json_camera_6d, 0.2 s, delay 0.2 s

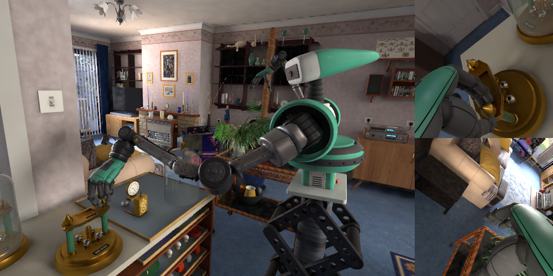R 324 -293 1387, -3 97 23, -85 -14 50, 96, tips 15 -12 123, 21 106 124, 4 106 125, -13 107 122, -28 104 102. L -336 200 732, -4 97 23, 49 -18 86, 20, tips 15 -27 124, 24 -61 126, 7 -62 126, -10 -40 65, -22 -39 59. Base. Camera 1332, 4 -97 -22
{"right": {"position": [0.324, -0.293, 1.387], "rotation": [-0.522, 0.181, -0.834, -0.853, -0.141, 0.503], "gripper": 0.096, "thumb": [0.015, -0.012, 0.123], "index": [0.021, 0.106, 0.124], "middle": [0.004, 0.106, 0.125], "ring": [-0.013, 0.107, 0.122], "little": [-0.028, 0.104, 0.102]}, "left": {"position": [-0.336, 0.200, 0.732], "rotation": [-0.873, -0.146, 0.466, 0.487, -0.179, 0.855], "gripper": 0.020, "thumb": [0.015, -0.027, 0.124], "index": [0.024, -0.061, 0.126], "middle": [0.007, -0.062, 0.126], "ring": [-0.010, -0.040, 0.065], "little": [-0.022, -0.039, 0.059]}, "base": [0.000, 0.000, 0.000]}

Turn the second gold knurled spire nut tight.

{"right": {"position": [0.325, -0.293, 1.386], "rotation": [-0.522, 0.181, -0.834, -0.853, -0.142, 0.503], "gripper": 0.096, "thumb": [0.015, -0.012, 0.123], "index": [0.021, 0.106, 0.124], "middle": [0.004, 0.106, 0.125], "ring": [-0.013, 0.107, 0.122], "little": [-0.028, 0.104, 0.102]}, "left": {"position": [-0.336, 0.201, 0.732], "rotation": [-0.198, -0.226, 0.954, 0.979, -0.005, 0.202], "gripper": 0.000, "thumb": [0.016, -0.045, 0.120], "index": [0.022, -0.056, 0.123], "middle": [0.006, -0.055, 0.122], "ring": [-0.010, -0.040, 0.062], "little": [-0.020, -0.040, 0.056]}, "base": [0.000, 0.000, -0.001]}
